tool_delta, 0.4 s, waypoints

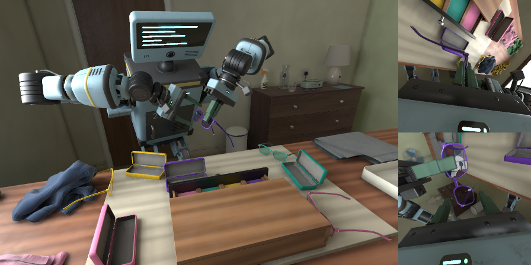R -31 224 701, 73 57 37, -52 82 -25, 66. L 22 226 645, -50 83 -24, -70 -56 -45, 3. Base. Camera 1277, -2 39 92, 100 5 0

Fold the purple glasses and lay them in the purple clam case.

R500499511500500500500 L500500500500500500501
